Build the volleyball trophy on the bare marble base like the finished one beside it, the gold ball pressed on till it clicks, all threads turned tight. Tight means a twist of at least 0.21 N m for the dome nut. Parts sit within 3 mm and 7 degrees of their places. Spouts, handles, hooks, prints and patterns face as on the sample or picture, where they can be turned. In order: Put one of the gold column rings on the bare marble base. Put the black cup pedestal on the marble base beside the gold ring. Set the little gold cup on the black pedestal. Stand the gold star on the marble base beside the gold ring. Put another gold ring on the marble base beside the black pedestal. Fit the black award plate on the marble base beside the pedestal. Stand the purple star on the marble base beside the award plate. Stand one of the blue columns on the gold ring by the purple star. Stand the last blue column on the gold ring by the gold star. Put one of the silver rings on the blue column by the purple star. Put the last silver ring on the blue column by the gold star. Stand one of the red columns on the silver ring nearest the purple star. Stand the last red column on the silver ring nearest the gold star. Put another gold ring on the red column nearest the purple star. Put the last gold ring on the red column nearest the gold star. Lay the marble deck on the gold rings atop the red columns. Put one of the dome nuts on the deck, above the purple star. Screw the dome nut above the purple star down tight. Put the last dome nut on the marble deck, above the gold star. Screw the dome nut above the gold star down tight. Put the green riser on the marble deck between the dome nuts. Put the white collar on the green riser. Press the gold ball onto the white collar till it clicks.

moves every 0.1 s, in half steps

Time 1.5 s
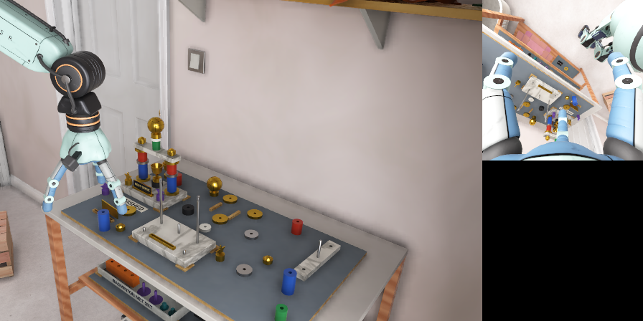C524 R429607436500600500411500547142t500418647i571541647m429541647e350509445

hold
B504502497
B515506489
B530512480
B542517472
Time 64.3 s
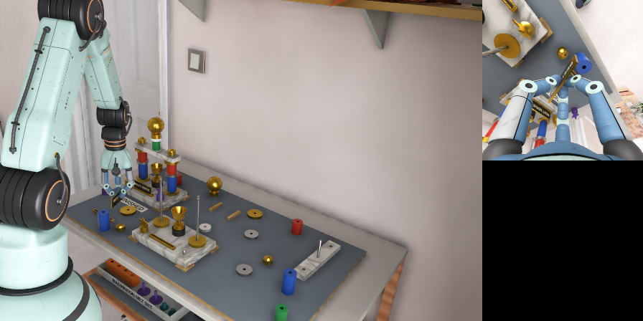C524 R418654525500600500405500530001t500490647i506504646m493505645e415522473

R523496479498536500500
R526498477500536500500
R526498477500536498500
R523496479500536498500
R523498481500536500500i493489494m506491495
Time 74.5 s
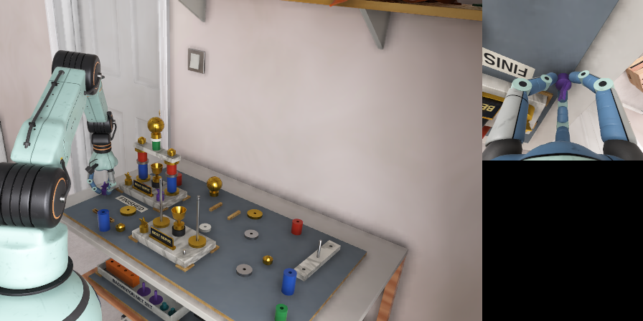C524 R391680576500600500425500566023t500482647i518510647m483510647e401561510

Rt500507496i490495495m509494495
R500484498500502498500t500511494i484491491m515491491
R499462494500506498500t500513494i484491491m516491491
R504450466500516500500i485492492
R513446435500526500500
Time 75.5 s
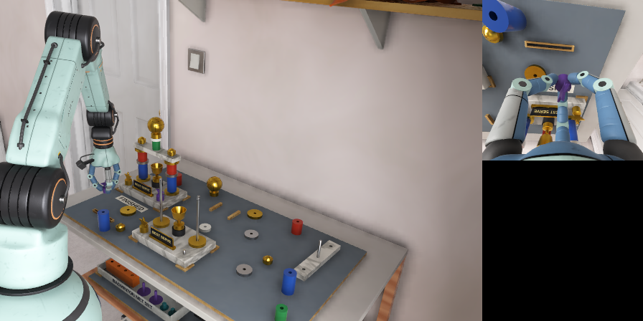C524 R402664549500600501456500590019t500484646i516509646m484509646e408536492

R559482413498538500500
R563484416498538500500
R564486418498538500500
R568488419498538500500
R570488422498536500500
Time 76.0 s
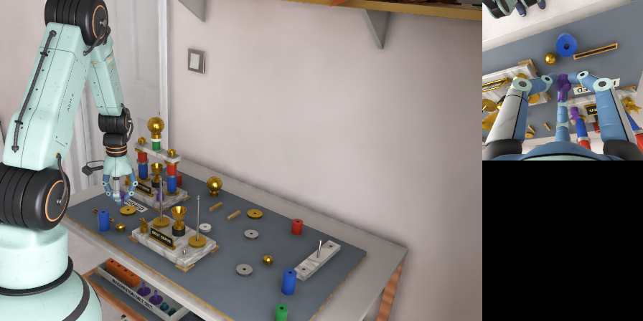C524 R417660528500600500487500599019t500484646i516509646m484509646e416525478

R571488422498536500500
R573490427498538500500
R574492429499538498500
R578492428499538498500
R580494430500536500500
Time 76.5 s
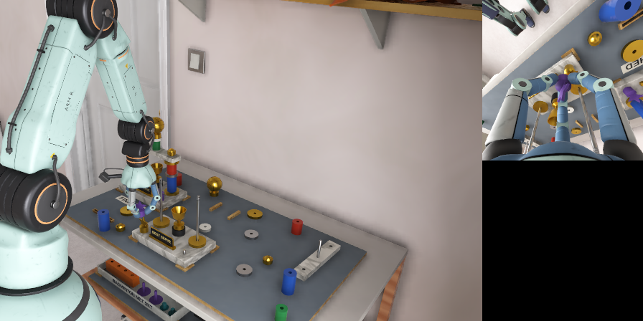C524 R439657506500600500526500597019t500484646i516509646m484509646e424519465

R583496435500536500500
R584500439498538500500
R587506444499538498500
R589522455499536498500m515490492
R586538465498534500500
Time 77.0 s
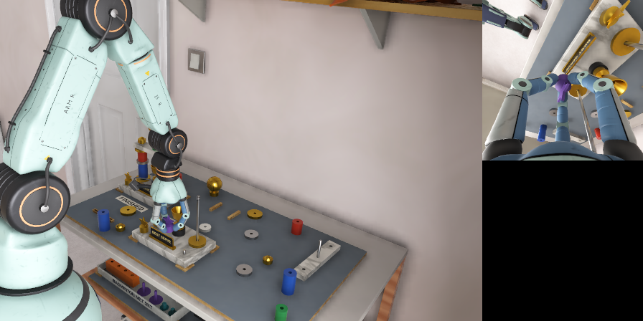C524 R460658490500600501555500583019t500484646i516509646m484509646e434519460

R562548480498526500500
R532550493499516498500
R510534500
R502514500500502498500
hold
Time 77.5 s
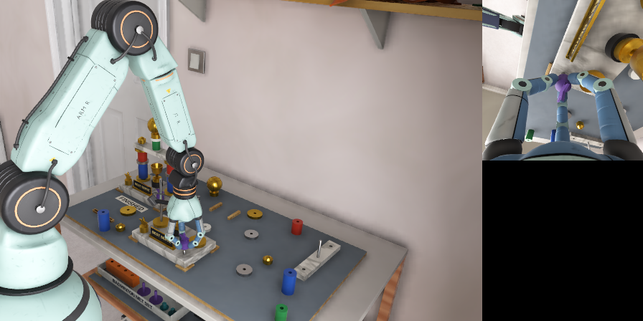C524 R471668487500600500569500573019t500484646i516509646m484509646e444526465

hold
R498506501497500503500
R498512501495500505500
R500516502495500503500
R500516500498500501500
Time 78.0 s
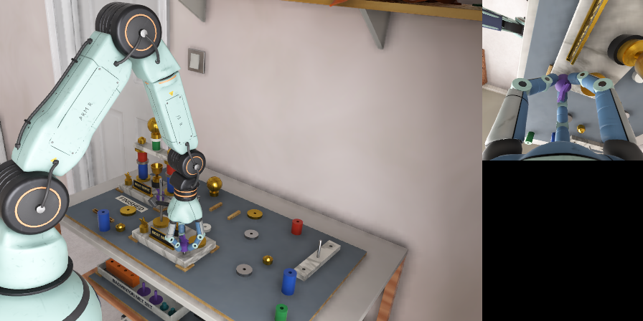C524 R471671487498600497569504572019t500484646i516509646m484509646e445528467

R500516500
R500516500
hold
R498506500
hold
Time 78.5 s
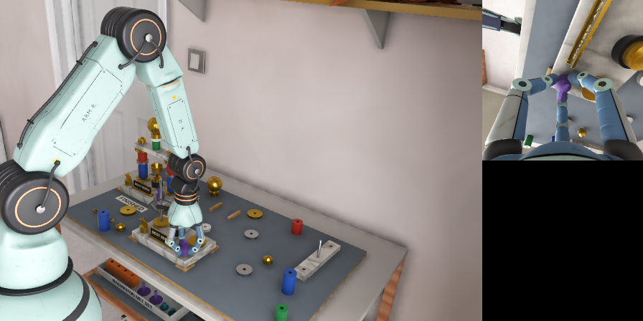C524 R471673487498600497569504572019t500484646i515509645m484509646e447530468

hold
R500510500t500514493i484491491m518489489
R500518500t500515492i482490490m520488488
Rm521488488
Rt500515492m520489488
R498504500
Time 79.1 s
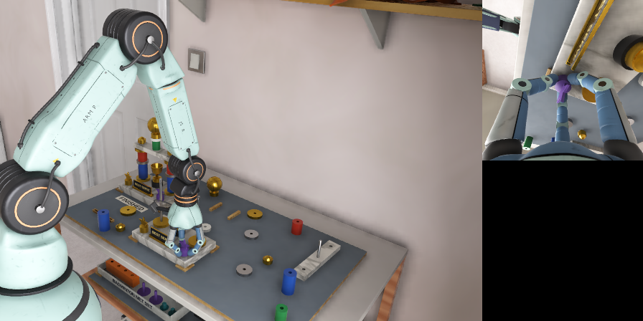C524 R471675487498600497569504572018t500484645i515508645m484509645e448531469

R498498500
hold
hold
R500498500500498500500t500511495i486492493m515491492
Rt500504499i495497498m506497498
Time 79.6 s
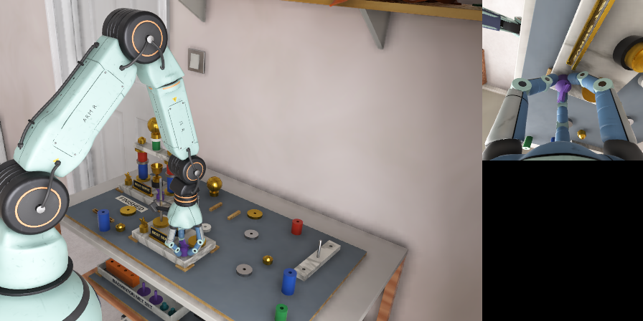C524 R471674487497600497568504573019t500484646i516509645m484509646e447531469

R500500500500498500500t500499500i501500500m499500500
Rt500497500i502502500m498501500
Rt500495499i504502499m496502499
Rt500488500i510506500m490506500
Ri508505501
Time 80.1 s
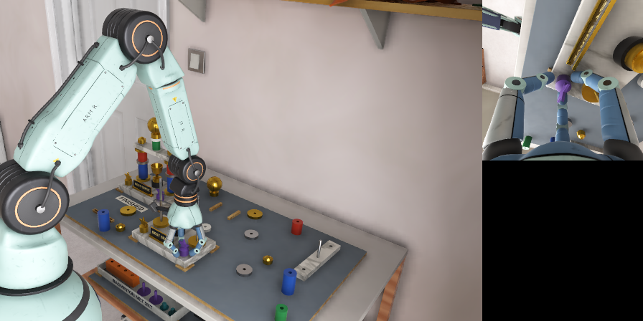C524 R471674487497600497568504573036t500474646i523513646m477513646e447531469

R500486500t500493501m495504501
R500466500
R505442495
R513424487t500499500i501501500m499500500
R537428472
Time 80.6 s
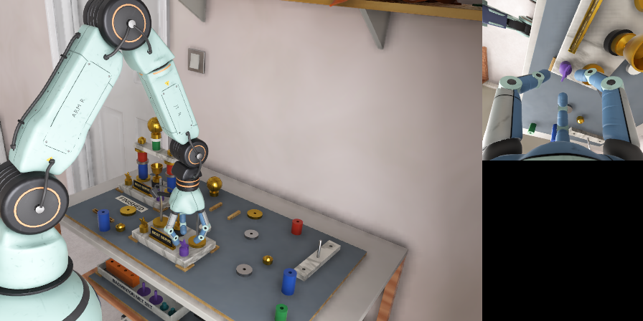C524 R473660485498600497568504573045t500469646i526515646m473516647e441523461

R566456456500498500500i501500500
R587478451
R597488453500500498500
R601492456500500498500
R600494460500498498500
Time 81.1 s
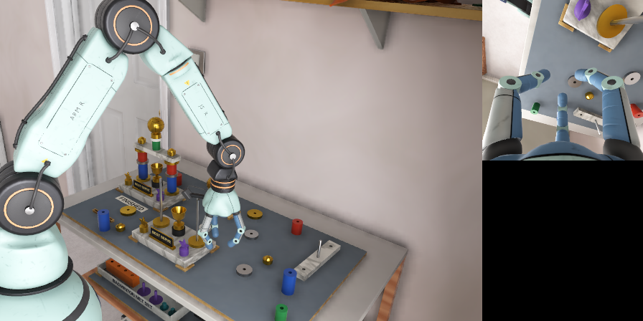C524 R497655472498600498567503574046t500469646i527515646m473516647e447523453

R601496464500498498500
R602496466
R600498468500500498500
R601502472501498496500
R604508477
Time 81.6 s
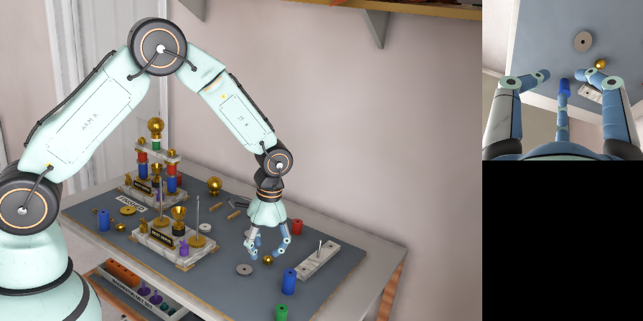C524 R525655463499600499566501575046t500469646i527515646m473516647e462532450

R603514481
R583522488500500498500
R552530496
R523524499
R506510499
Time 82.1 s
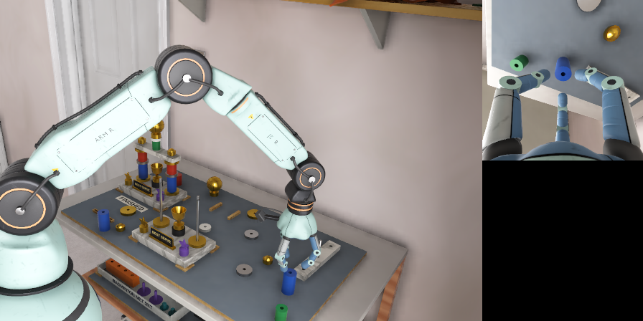C524 R541660461499600499566501575046t500469646i527515646m473516647e474544449

R500502500
hold
hold
R500510502
R500528502t500501500i499500500m501500500
R500538500t500505500i496498500m504498500
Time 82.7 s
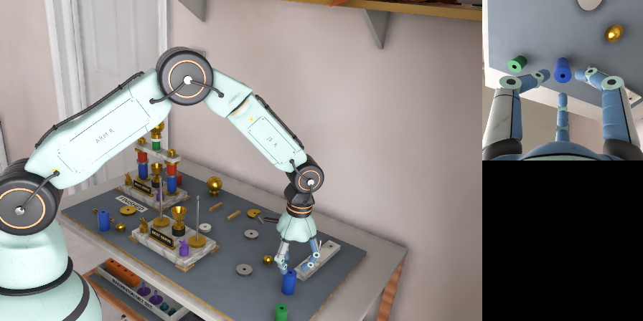C524 R541663461500600499566501575046t500469646i527515646m473516647e475545449

R500538500
R500526500t500505500i496498500m504497500
R500512500t500504500i496498500m504497500
Rt500504500i496498500m504498500
Rt500504500i496498500m504498500
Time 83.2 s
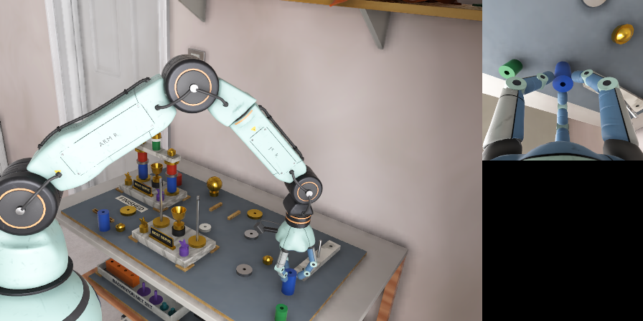C524 R541669461500600499566501575032t500477646i521512646m479512647e477549450

Rt500504500i496498500m504498500
R500488502t500502499i497498499m503498499
R498466501t500507497i491494496m509495496
R483442510t500511495i485491492m515491492
R462426522t500512494i484491491m516491491
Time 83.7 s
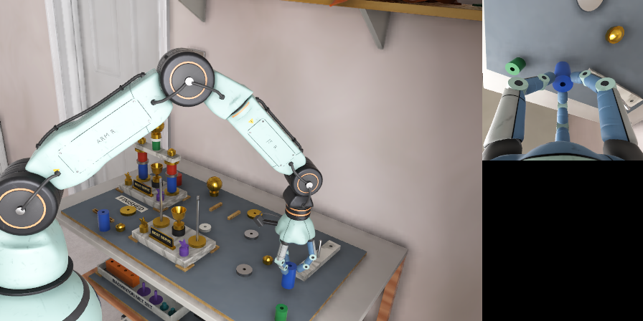C524 R540662462500600500566500575027t500479646i519511646m481511646e474544449

R444422536i485491492
R430428543t500512495
R425434548m515491493
R423436550
R421440549
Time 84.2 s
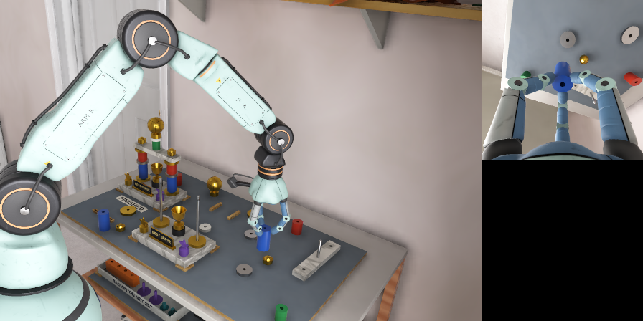C524 R521642474501600499566500575027t500479646i519511646m481511646e455527452

R421442549
R421442549
R418444551
R418446551
R418446553
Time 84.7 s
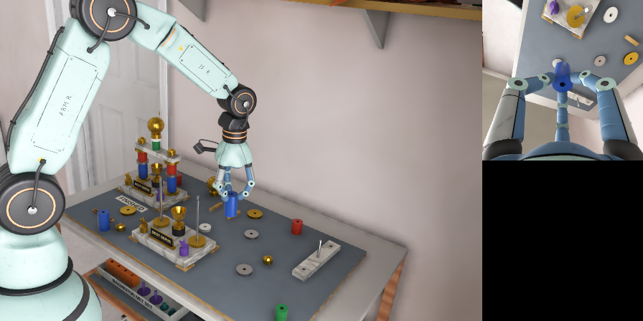C524 R499627487501600499566500575027t500479646i518511646m481511646e436517451

R416450554
R414458554
R432482544
R456512529
R480522514
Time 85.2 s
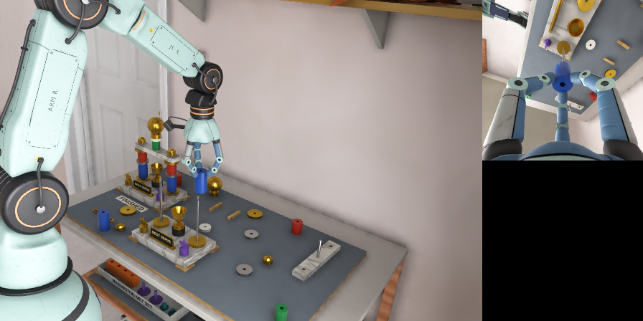C524 R480620499501600499566500575027t500479646i518511646m481511646e425513449

R495512505
hold
hold
hold
R500506500
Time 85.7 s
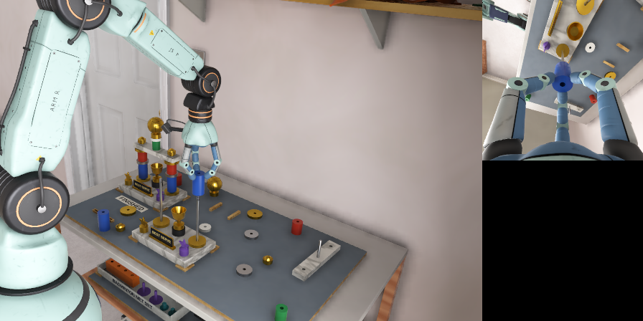C524 R479622500500600499566500575027t500479646i518511646m481511646e425513449

R500512500
R500514500
R500514500
hold
hold
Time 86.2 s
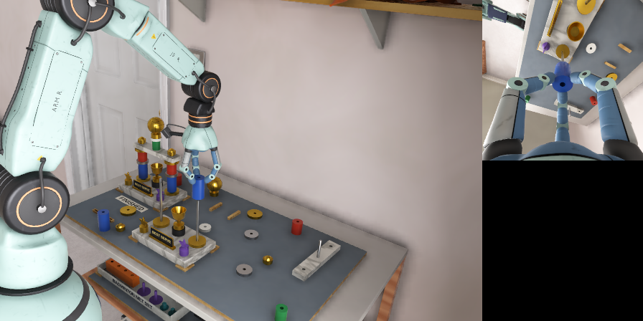C524 R479625500500600499566500575027t500479646i518511646m481511646e427514451

R500500500
hold
R500504500
R500518500
R500536500
R500552500
R500562500i486490493m514491493
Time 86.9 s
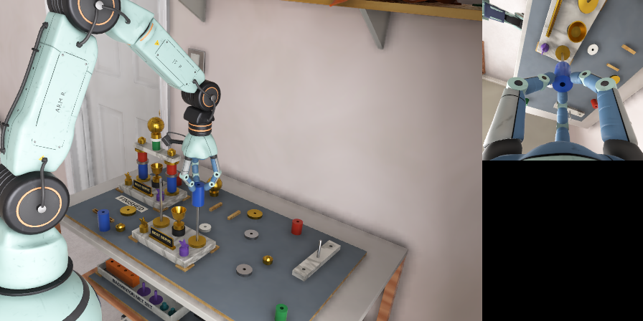C524 R479632500500600499566501575027t500479646i518511646m481511646e429516453

R500564500
R500564500
R498566500
R500566500
R500564500
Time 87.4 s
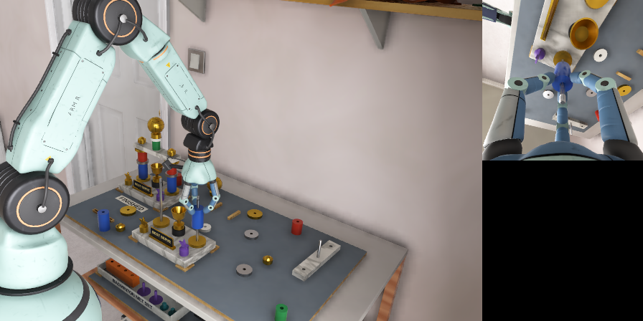C524 R479650500500600499566501575027t500479646i519510646m481511646e438522462

R500558500
R500546500
R500530500
R498514500
hold
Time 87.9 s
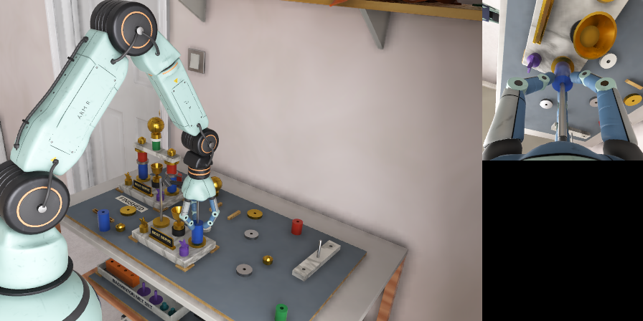C524 R479661500500600499566501575027t500479646i519510646m481511646e443527466

R500500500
hold
Rt500509496i489493495m511493495
Rt500503499i496498499m504497499
R500500500500502500500t500499500i501500500m499501500
Rt500497500i503501500m497502500
Rt500495500i504502500m496502500
Rt500494500i506503500m495503500
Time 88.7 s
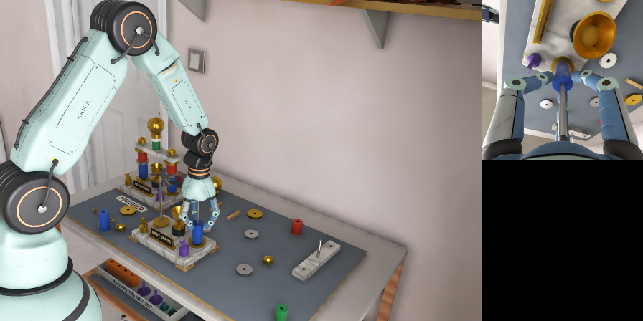C524 R479661500500600499567501575034t500475646i521512646m478512646e443527466

Ri504503500
R500496500
R499480498
R493464494t500498500i502501500m498501500
R464462479500498500500m499501500
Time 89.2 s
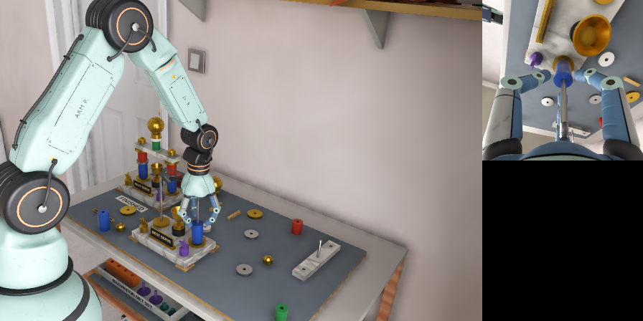C524 R479656500500600500567500575043t500470646i526515646m474515647e440524464

R431470470m499501500
R408480479500498500500
R399490493
R395496509500496502500
R395500519500496502500
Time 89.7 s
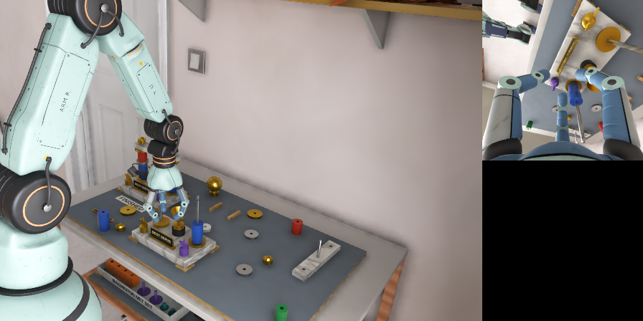C524 R454652496500600500565500576046t500469646i527516646m473515647e426516457

R400502526
R401502530500498502500
R403502537500496502500
R404504543
R408508551501498502500
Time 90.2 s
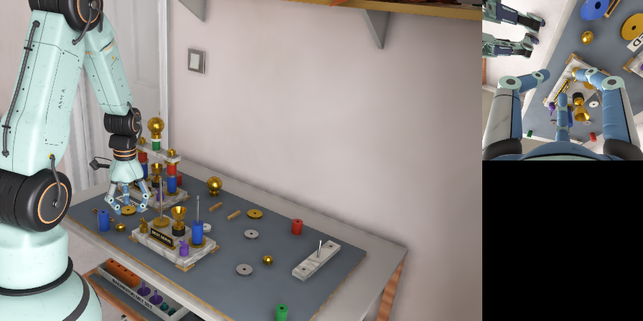C524 R427652505501600499563500578046t500469646i527516646m473515647e418516461

R411512555501498502500
R416518561502496500500
R426524563
R449532550
R474534531
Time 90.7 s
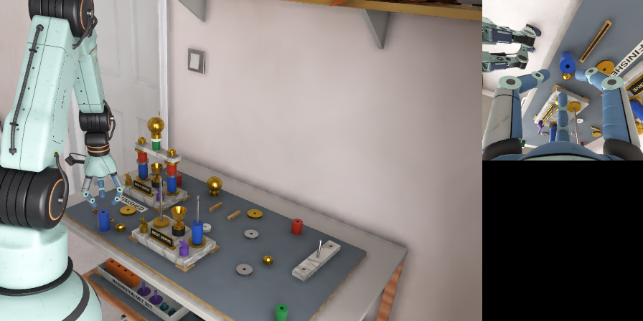C524 R407658520501600500561500579046t500469646i527516646m473516647e411521474

R491522514
hold
R500500500
hold
R500504500
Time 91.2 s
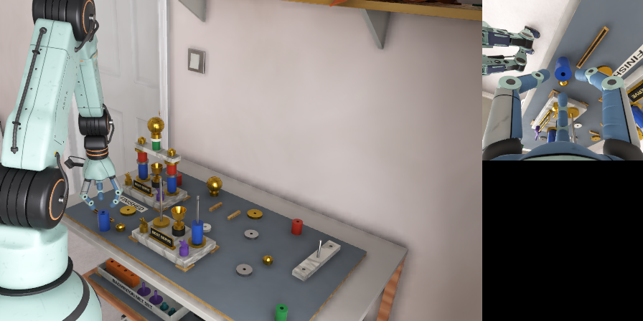C524 R406660522501600500561500579046t500469646i527516646m473516647e410523477

R502518500
R501532502t500504500i496498500m504498500
R500538502
R500534500t500504500i496498500m504498500
R500520500500498500500t500504500i496498500m504497500
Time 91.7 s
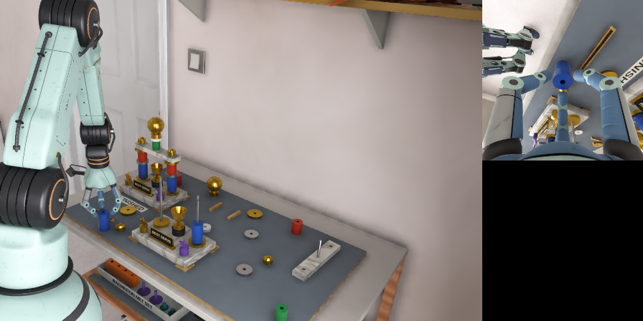C524 R406668522500600500561500579038t500473646i524514646m477514647e411527483

Rt500504500i496498500m504497500
Rt500504500i496498500m504497500
R500500500t500504500i496498500m505498500
R500498500t500502500i496497500m501500500
R500482500t500504498i495497497m506497497
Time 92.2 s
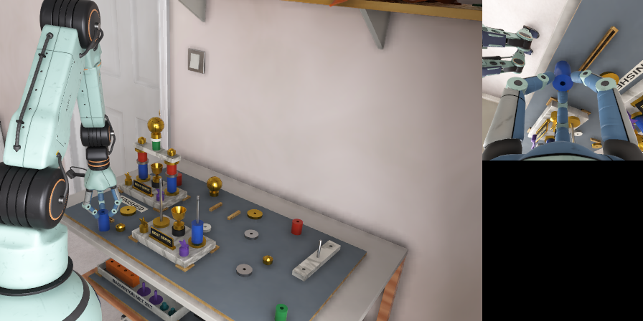C524 R406669522500600500560500580030t500477647i520512647m480511647e411528483

R502464499t500509496i488493494m512493494
R515440499t500511495i486492492m515491492
R529422501t500508497i489494495m511493495
R545416502
R555422502t500509496i488493494m513493494
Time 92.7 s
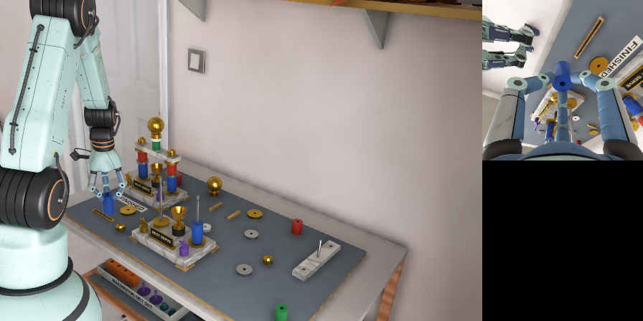C524 R412652522500600500560499580027t500478646i519511646m481510646e413519470

R561426504t500511495i486492493m514492493
R565426503t500512495i485491492m516491492
R565428503
R567428501
R569430502
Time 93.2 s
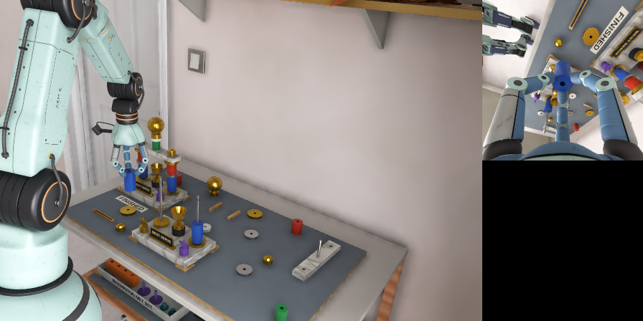C524 R430631523500600500560500580027t500478646i519511646m482510646e416514456

R573434503
R575444503
R575458503
R555488502
R528518502
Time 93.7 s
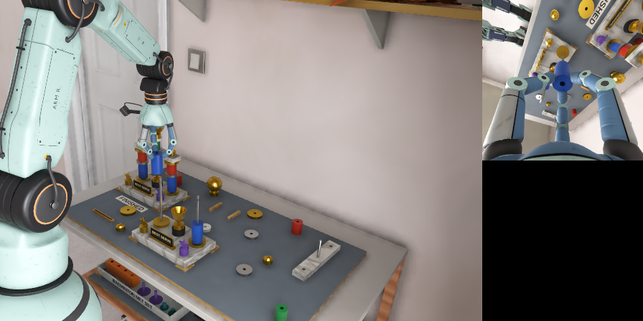C524 R448619523500600500561500580027t500478646i519511646m482510646e419513453

R510520502
hold
hold
hold
R500506500
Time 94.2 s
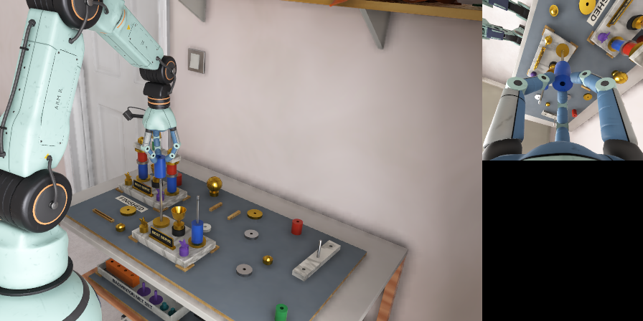C524 R450621523500600500560500580027t500478646i519511646m482510646e420514455

R502512500
R502516499
R500516498
hold
hold
